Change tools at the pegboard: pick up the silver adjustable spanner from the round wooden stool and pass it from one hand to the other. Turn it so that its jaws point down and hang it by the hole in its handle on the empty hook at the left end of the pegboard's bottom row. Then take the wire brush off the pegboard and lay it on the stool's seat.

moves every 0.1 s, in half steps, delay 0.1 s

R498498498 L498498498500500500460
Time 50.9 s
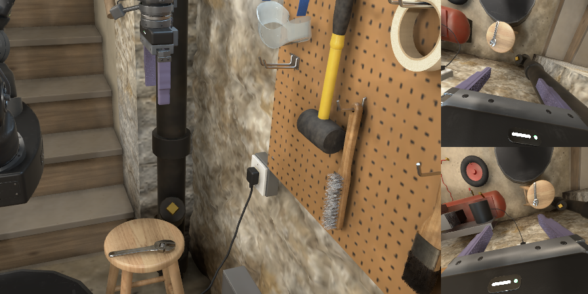C526 R468592515500600500464500593110e394509478 L459592618500600500464500593110e379518594

L497506496500500500460
L497518492500500500460
L495536485500500500460
L495556474500502500460
L494576467500502500462
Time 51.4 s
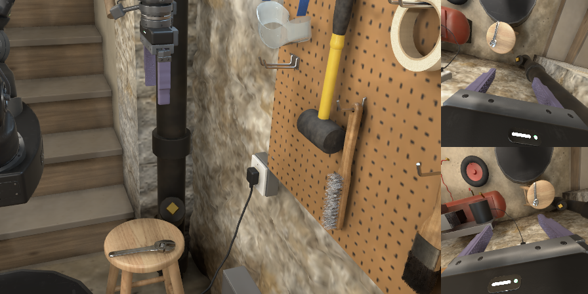C526 R468592515500600500464500593110e394509478 L459599616500600500464500593084e378518594

L493590461500502498500
L492596457500502498500
L492596457500502500500
L492596457500502500500
L490598457500502498500
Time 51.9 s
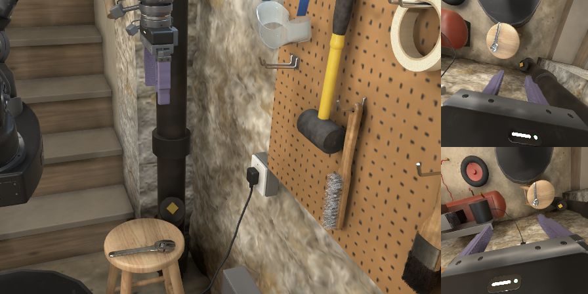C526 R468592515500600500464500593110e394509478 L457627604499600500466500594050e384520591

L490598457500502498500
L492596457
L493596459500502498500
L493598459
L492598457500502500500
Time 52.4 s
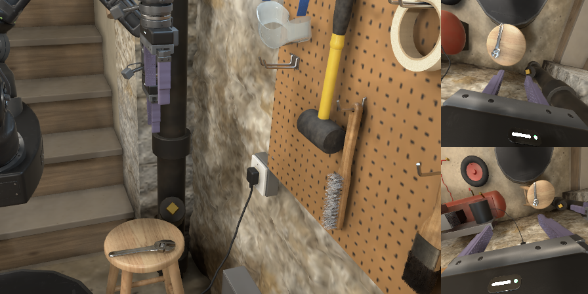C526 R468592515500600500464500593110e394509478 L456655592500600500468500595050e396528587

L493596459500504500500
L493598459
L492598457500502498500
L492596457
L495596458500502498500
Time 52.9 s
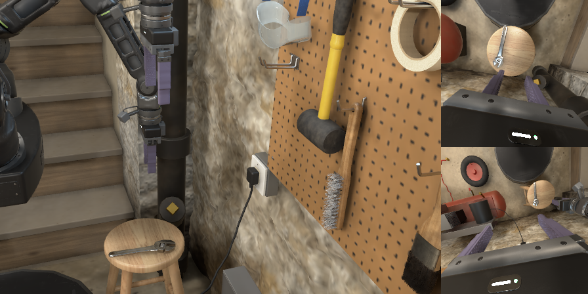C526 R468592515500600500464500593110e394509478 L454683580499600500470500595050e410543580

L495598458
L493598459500502498500
L493596459500502498500
L493596459500502498500
L493594459500502498500
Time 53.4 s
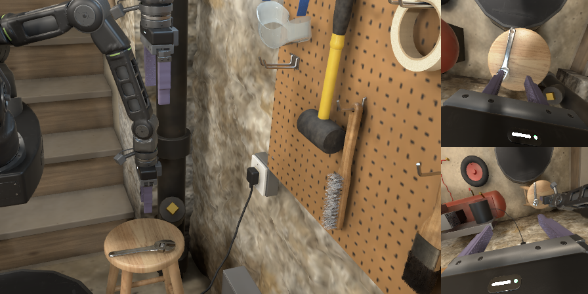C526 R468592515500600500464500593110e394509478 L452711568499600500472500596050e420565571

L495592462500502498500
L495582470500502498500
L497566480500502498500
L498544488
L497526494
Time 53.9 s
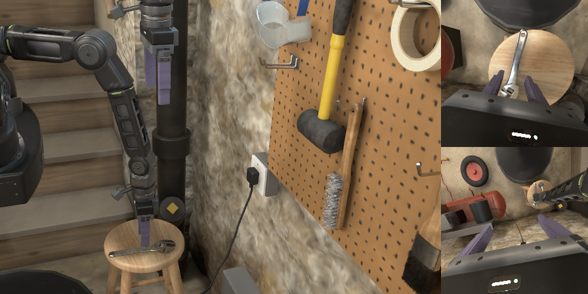C526 R468592515500600500464500593110e394509478 L451732561499600500474500596050e422584565

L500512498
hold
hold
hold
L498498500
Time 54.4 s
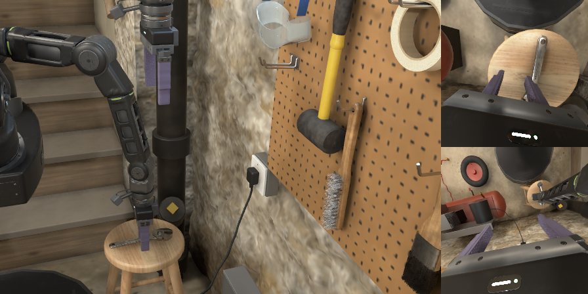C526 R468592515500600500464500593110e394509478 L451734561500600500474500596050e422586565

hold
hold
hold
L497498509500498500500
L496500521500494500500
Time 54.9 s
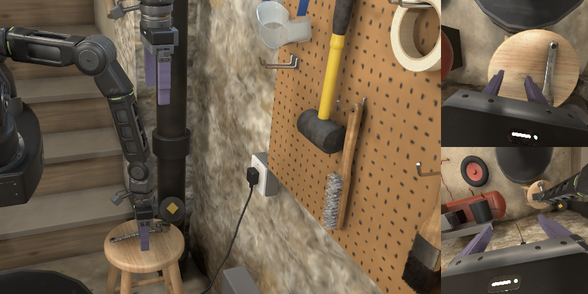C526 R468592515500600500464500593110e394509478 L451734561500600500473500596050e422586565

L492500536500490500500
L488500549500488500500
L486500557500484500500
L486502561500482498500
L486504559500484498500
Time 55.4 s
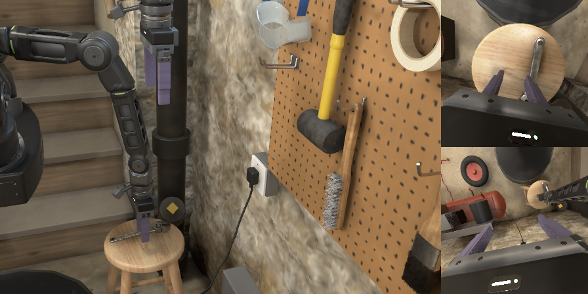C526 R468592515500600500464500593110e394509478 L449734573500600500462500593050e423585572

L489506553500486500500
L493514540500490500500
L494520523500494500485
L496522511
L499520504
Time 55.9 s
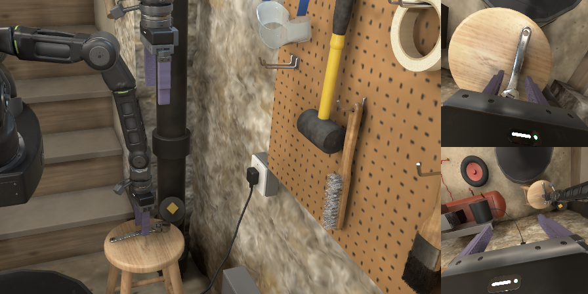C526 R468592515500600500464500593110e394509478 L446739584500600500453500588050e422589582

L500516500
L500508500
hold
L498500498
L498500498500500500464
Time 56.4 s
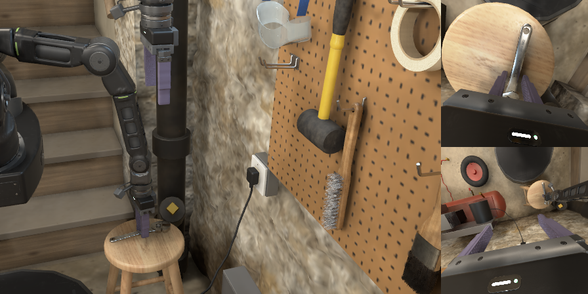C526 R468592515500600500464500593110e394509478 L446741584500600500453500588035e422592582

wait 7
L498498500
hold
L498496500
hold
hold
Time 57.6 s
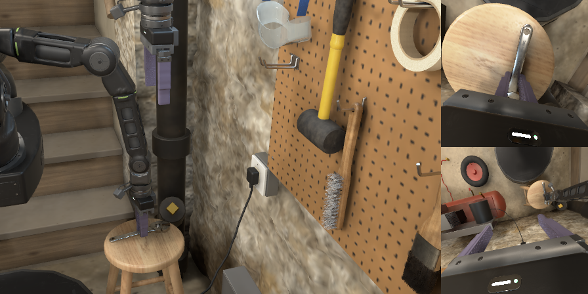C526 R468592515500600500464500593110e394509478 L446741584500600500453500588021e422592582

R496500501502502502460 L500488500
R496502499507506503460 L500476500
R493504497511510506460 L502460498498498500500
R493506497516512509500 L503442491496498501500
R491506497520516511460 L505426481488498502500
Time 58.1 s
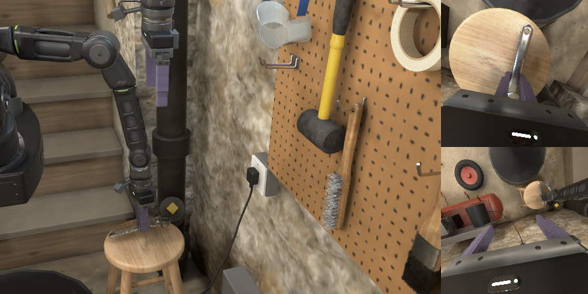C526 R468593515496600508471491595093e395510474 L447733584500600498452501588021e422584583

R491508495524520512460 L509418472483498505500
R489508496527520514464 L513416461475498507500
R491508495525520514500 L518414450469496508500
R493508497525520514500 L519412446465494508500
R491506497525520514500e517534422 L520412444465494508500
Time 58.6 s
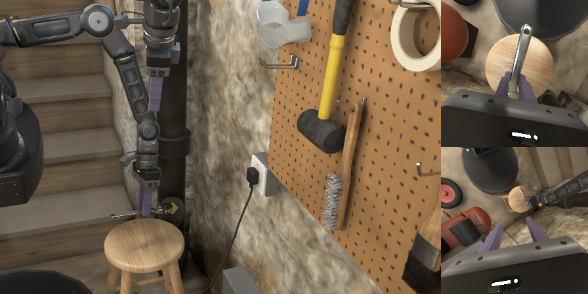C526 R466596514487593533492466594048e400515457 L451710572494597474449519584021e417568598

R491504495527522514500 L520412444465496508500
R493506493527522514500 L520410442463496509500
R493506495525520514500 L522410443463494509500
R493506497525520514500 L523410445463494509500
R493506497525520514500 L520412444463494509500
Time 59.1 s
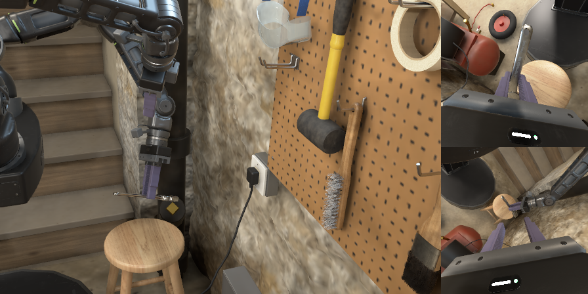C526 R465598513485580558517444581048e400523440 L457686556489582444443540571021e412565609

R493504495525520514500 L519412446463494507500
R495504495525520514500 L520416450462496505500
R495504495527522514500 L518420454462496505500
R495504495527522514500 L517426456464496502500
R495504495525520514500 L517428458464496500500
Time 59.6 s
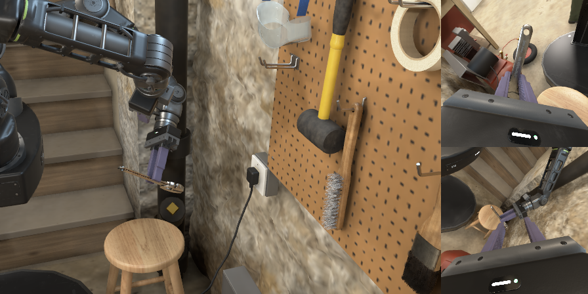C526 R464600512488563577538431562048e398530431 L462666543487561421438557554021e410567614

R497504494525520514500 L515428461464496500500
R497504494525520514500 L515428461464498500500
R497504494525520514500 L513428461464498500500
R499504494525520514500 L516430463462496501500
R497502494521518513500 L516428463462496501500
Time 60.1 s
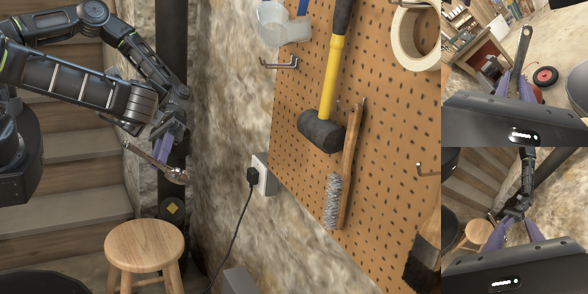C526 R464601510499539592559426532048e392542419 L467644531490527404436572527021e409576618

R497502494518516509500 L514428465464496500500
R497502496513510506500 L514428465464496500500
R498500498507506505500 L516428465464496500500
L514428465464496500500
L512430467465498500500
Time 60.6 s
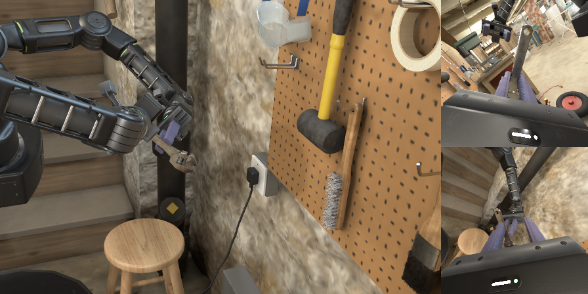C526 R464602509505530595566427519048e389546416 L471627522493496400435576502021e410583618

L513436471467498500500
L510446476474498501500
L505462485482498501500
L503476491488498500500
L499488496
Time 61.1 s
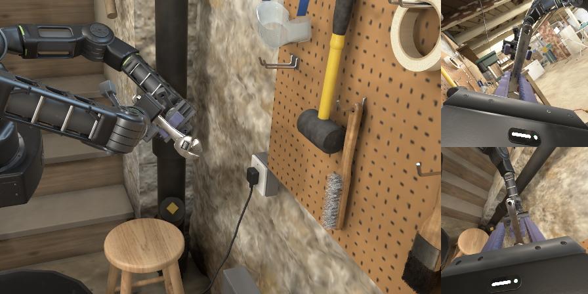C526 R464602509505530595566427519048e389546416 L475612515495472404434573482021e412591614

L498494498
L498496500498500500500
hold
hold
hold
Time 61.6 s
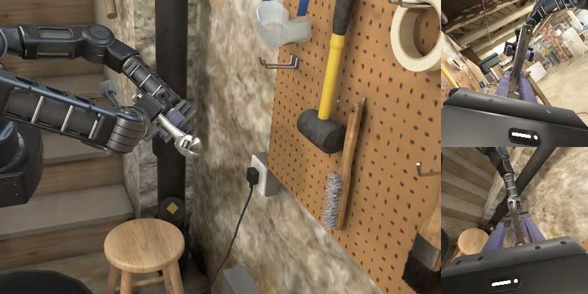C526 R464602509505530595566427519048e389546416 L475612515495471405434573481021e412592614

hold
R494498501 L496496501
L494496501
R496496503
hold
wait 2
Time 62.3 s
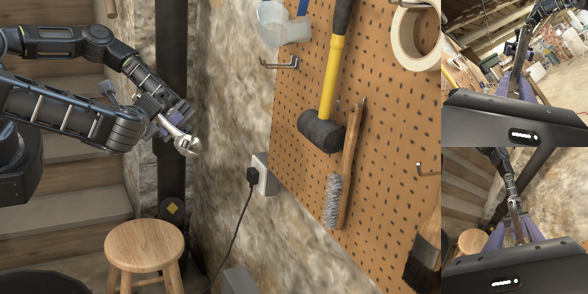C526 R464602509505530595566427519048e389546416 L475612515495471405434573481021e412592614

R497502509502500500500
R499504518
R501508530
R503512540500500500488
R501512542
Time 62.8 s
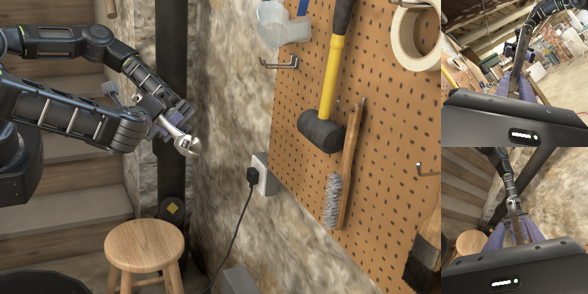C526 R465604515505529596566427519048e393548415 L474612515495471405434573481021e412592614

R499510539
R499506529
R499502516
R497500509
hold
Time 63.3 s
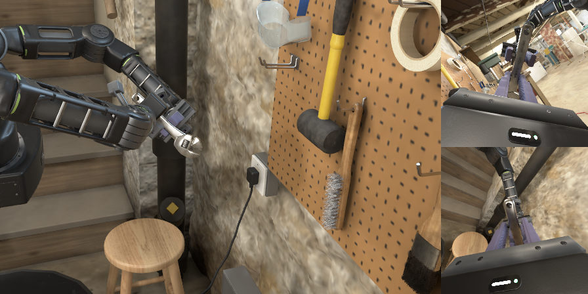C526 R465606522505529596566427519036e397550415 L475612515495471405434573481021e412592614

hold
R496498501500500500464
hold
hold
R498498500
hold
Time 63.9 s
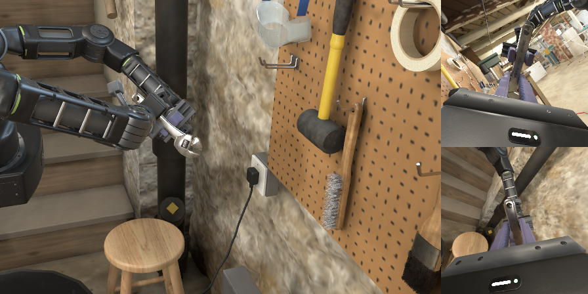C526 R465606522505529596566427518022e397550415 L474612515495471404434573481021e412592614

hold
hold
hold
L498498502500500500520
hold
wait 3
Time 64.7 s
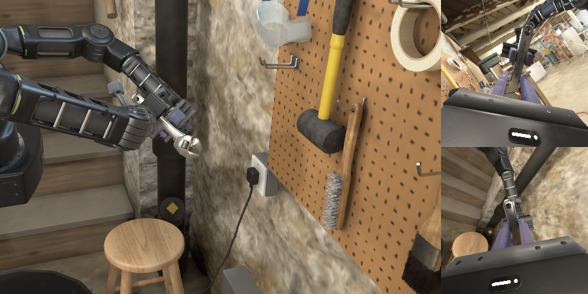C526 R465606522505529596566427519021e398550415 L475612515495471404434573481039e412592614

hold
R498496498 L497500507
R497496494 L497502517
R498492490500502500500 L498508533e488514514
R503488485502504500500e487504494 L497512551502500500500e480526526
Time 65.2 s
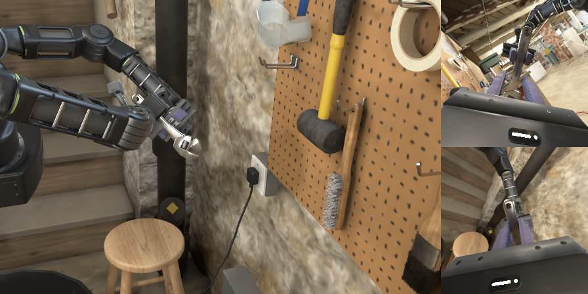C526 R465605520505529596566427518021e396549415 L475613519495471404434573481041e411593616

R512484486505508503500e486510492 L493514562508500497500e475512533
R520482486507514507500 L487514565515500495500e474486537
R531476490510520508500 L480510560522500496500e470456540
R540472497512526512500 L473506554530498495500
R545472500515530514500 L470504548533498494500
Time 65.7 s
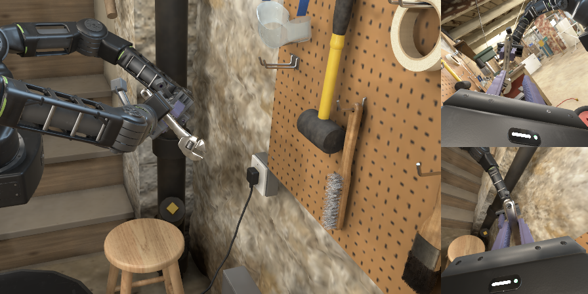C526 R472601517516524596572431505021e393551414 L472616534495485401436577491041e405590624

R547474500515532514500 L470502546535500494500
R547474500515530516500 L469502544535500494500
R546474498515530516500 L467502544535498494500
R546474498515532514500 L468502546535498494500
R546474498515532514500 L468500548535500494500
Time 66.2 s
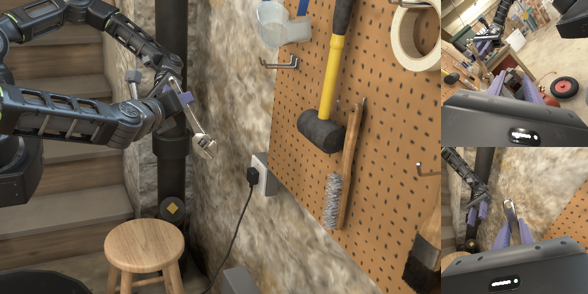C526 R485594517540515590579444474021e391556411 L464618546498518402441579516041e394568632

R544474496513530516500 L470500548535500494500
R537474491511530516500 L470500548535500494500
R530476487509530519500 L468500548535500494500
R523478480505530519500 L468500548535500494500
R518480474503530520500 L468500550536500496500
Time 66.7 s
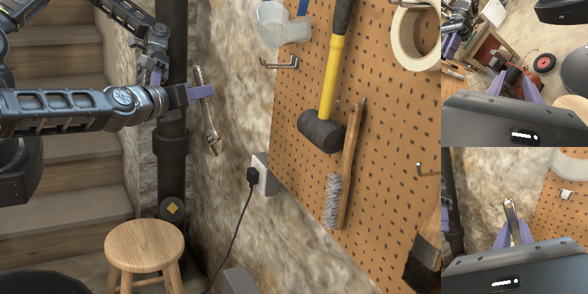C526 R497588514562515577575462446021e390563409 L456618560501550414445573542041e382546630

R512480474504528522500 L467500553536502496500
R511480472502528524500 L467498557536504496500
R511480472502528522500 L466498561536506498500
R509480472502530522500 L464498563536508498500
R511482470502530522500 L464496563536508498500
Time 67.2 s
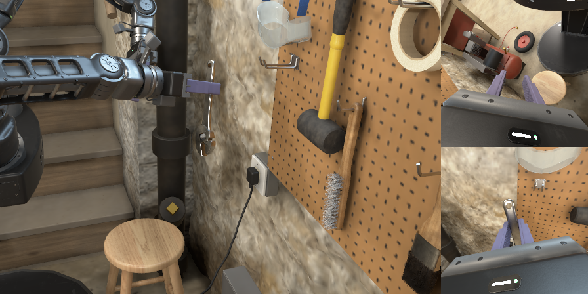C526 R501583505577530556562481424021e385552413 L446618577502579438450554568041e369528621

R509482472502528522500e491444530 L463494564536508500500
R509480472502528522500e493446532 L463496564536510500500
R507482472502526520500e497458529 L465496565536510500500
R506484477501522518500e500470522 L465494565535508500500
R503486481500518514500e503480516 L465492565534508498500
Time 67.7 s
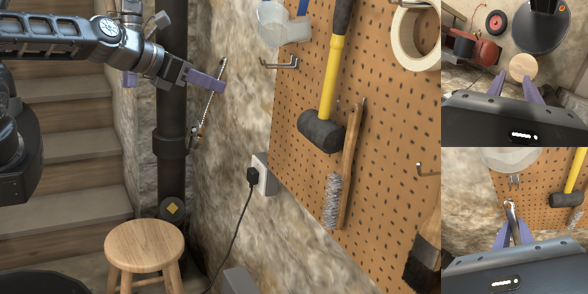C526 R504579498581546537544494410021e383539420 L437617596499595468457529586041e359520613

R502490487499512508500 L465494565536510498500
R499494494501506504500 L468494561534508498500
L471492552528506499500
R498496500 L477494541522506500500
L484496527516504501500
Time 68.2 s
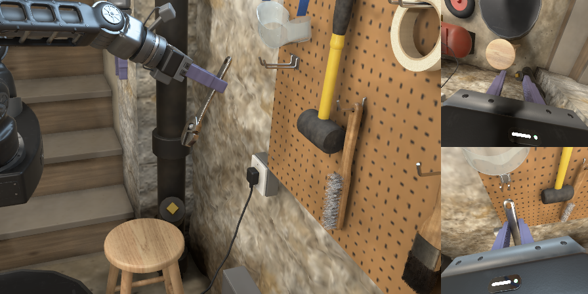C526 R504578496581549532539496408021e384537421 L429615611500600496464504593041e351515607

L491498516508502501500
hold
hold
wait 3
R498496498 L498500498
hold
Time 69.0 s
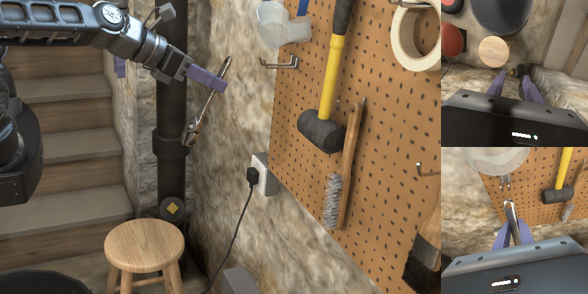C526 R504578496581549532539496408021e384537421 L428615613500600499465500594041e351515606

hold
R498498500
hold
R498498500498502502500
R500496502499502506500
R505494503498502511500
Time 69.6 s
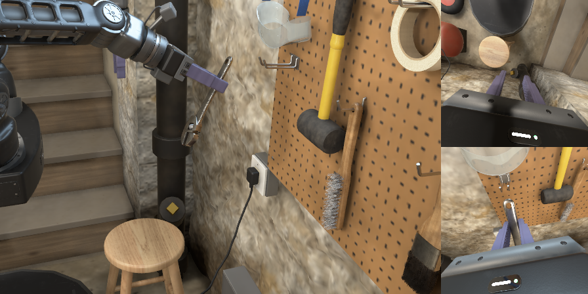C526 R505578496580551531538496408021e384537422 L428615613500600499465501594041e351515606

R509494505495504517500
R514494508496506521500
R516492509494508525500
R514490510495508527500
R514488510494508525500
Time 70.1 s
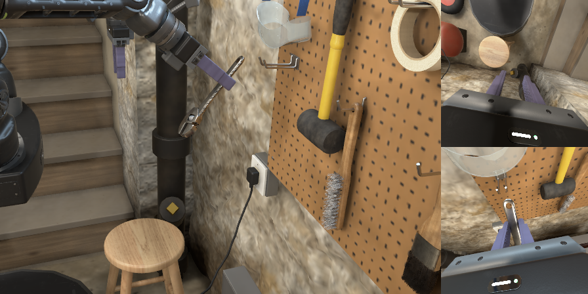C526 R509577498568569524533500406021e395529431 L428615613500600499465500594041e351515606

R514490510494506521500
R514492510495504517500
R516490507498504513500
R518488507499502506500
R519490507
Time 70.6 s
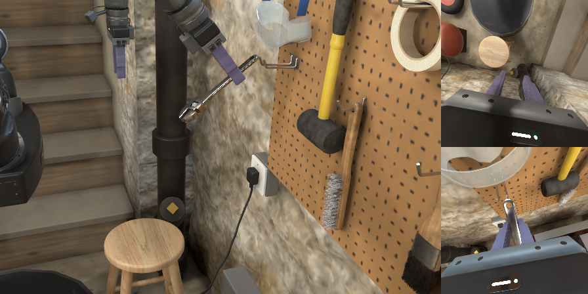C526 R513575500558579519529502404021e401523442 L428615613500600499465500594041e351515606

R520492509
R518492509
R513500506
R509510503
R504514501500500498500
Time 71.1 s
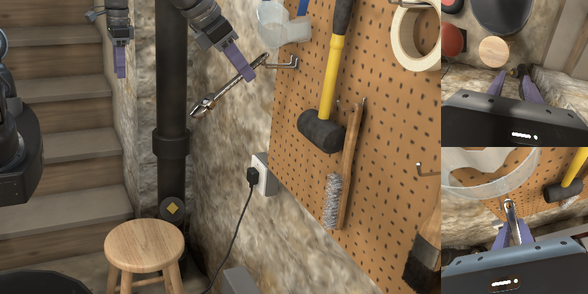C526 R519575502558579519529502404021e405520448 L428615613500600499465501594041e351515606

R505514503501500496500
R507514503504500489500
R511514502507496481500
R513512502508494474500
R513510504509494472500
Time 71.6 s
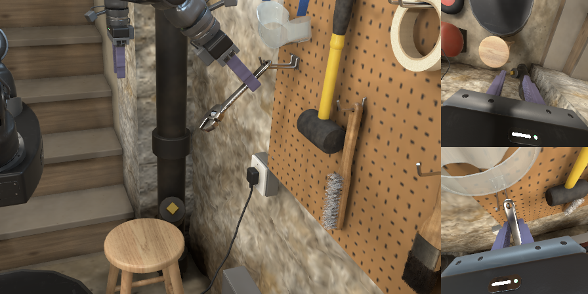C526 R523581503569568524532501405021e402519448 L428615613500600499465501594041e351515606

R513506504511494470500
R511504506511492470500
R510504510512490474500
R512504508510494478500
R515502503508496476500e515488548
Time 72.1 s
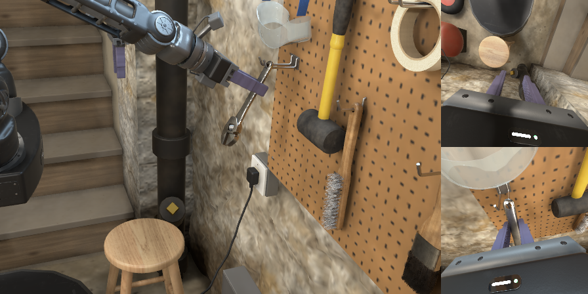C526 R527583505581546536539502408021e399514458 L428615613500600499465500594041e351515606

R519498503509496470500e525490559
R521500506511494470500
R522496510513494471500
R520496511513494471500
R518496509512496474500
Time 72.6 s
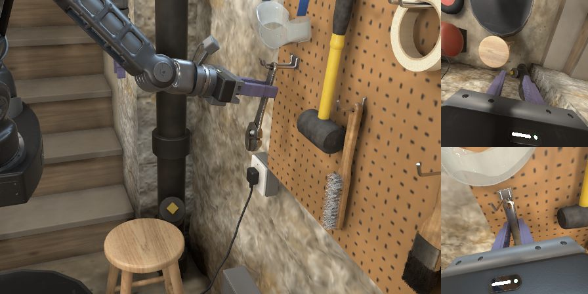C526 R533583507588517543544500410021e411514478 L428615613500600499465500594041e351515606

R514496508509496480500
R507496505506498487500
R502496502505498493500
hold
hold
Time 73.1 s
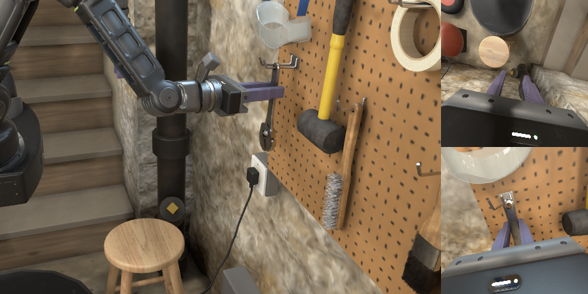C526 R536583508589505546546500411021e418518484 L428615613500600499465501594041e350515606

R498496500500500498500
R498498500500500498521
hold
R498498498
R498498498
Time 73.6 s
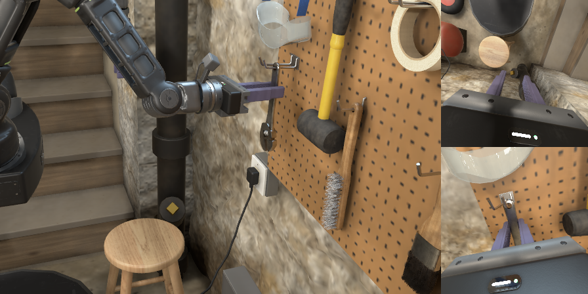C526 R536583508589505546546500411022e419518485 L428615613500600499465501594041e350515606

hold
hold
hold
hold
hold
R491498495
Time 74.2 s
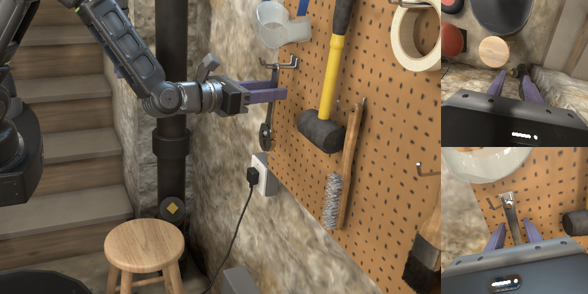C526 R536583508589505546546500411042e419518485 L428615613500600499465501594041e351515606

R480498491
R467496484
R457494475
R455494463
R459494454500502500500
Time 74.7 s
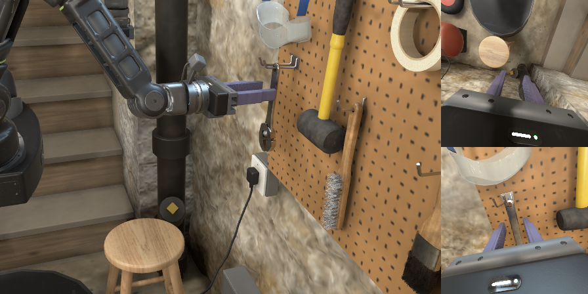C526 R527583503589505546546500411042e412515476 L428615613500600499465501594041e351515606

R479492439e480496465
R502490429502504498500
R524488417502506498500
R539488408502508498500
R544486405501508496500
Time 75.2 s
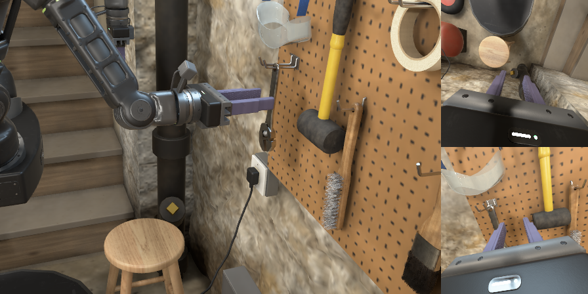C526 R528581484591503542542500409042e411515471 L428615613500600499465501594041e351515606

R542486407501508496500
R536488416501506496500e544524510
R529490432501506496500e538522507
R522492451e525516502
R513494469500504498500e514510501
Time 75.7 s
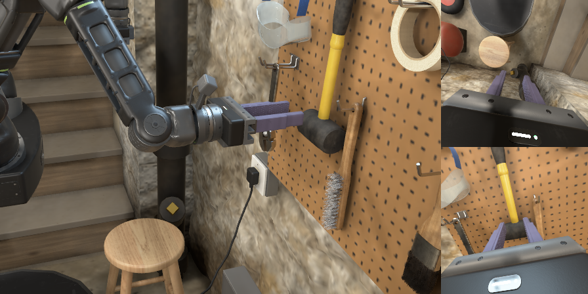C526 R539578461593500537537500407042e424522473 L428615613500600499465501594041e350515606

R504496487
hold
R498498500
hold
R500498500
R507498495
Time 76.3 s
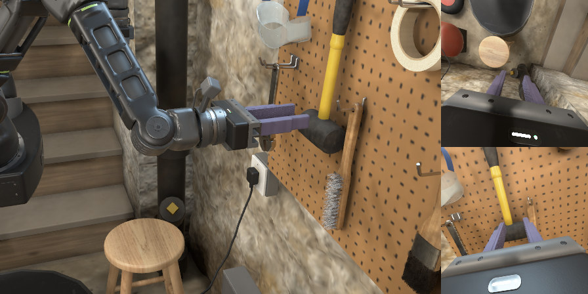C526 R540578459593500536536499407042e425523473 L428615613500600499465501594041e350515606

R516500485e513510492
R532502472502500502500e524520484
R546502463
R553504468
R555502480500502500494
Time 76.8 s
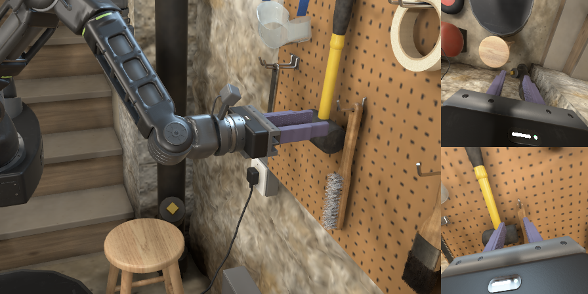C526 R549579453593500536536500407042e431527471 L428615613500600499465501594041e350515606

R552500497
R546498510
R539496513
R531496513
R518496509
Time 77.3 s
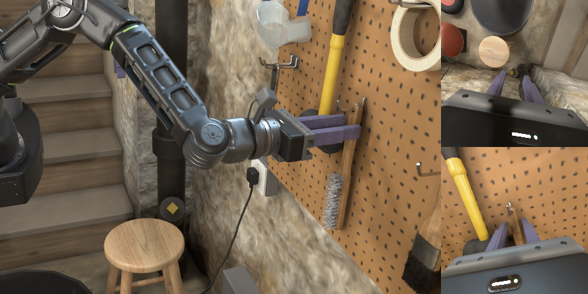C526 R563579453593500536536501407036e440537472 L428615613500600499465501594041e350515606

R509498506
hold
hold
R498498500500500500464
hold
hold
